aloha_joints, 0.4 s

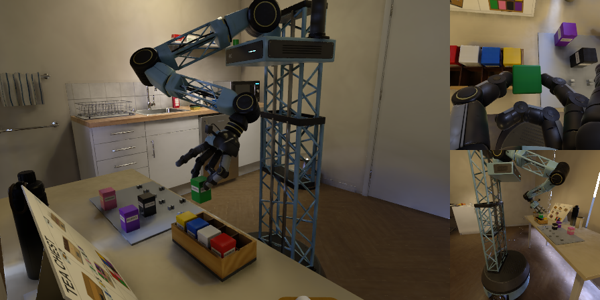R joints 16 109 46 134 10 -96 26, 422 290 175, 63 14 -77, 29 -96 7, 43, tips 0 -31 176, 30 115 165, 0 34 180, -30 -26 119. Torso joints 822. Base. Camera 648 1061 481, -35 -90 -25, -93 37 -2
[0.279, 1.898, 0.807, 2.332, 0.183, -1.681, 0.451, 0.28, 0.000, -0.031, 0.176, 0.030, 0.115, 0.165, 0.000, 0.034, 0.180, -0.030, -0.026, 0.119, 0.822, 0.000, 0.000, 0.000]

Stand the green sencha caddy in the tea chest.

[0.067, 1.920, 0.873, 2.275, 0.285, -1.763, 0.556, 0.18, 0.000, -0.021, 0.173, 0.030, 0.116, 0.164, 0.000, 0.019, 0.176, -0.030, -0.025, 0.119, 0.822, 0.000, 0.000, 0.000]
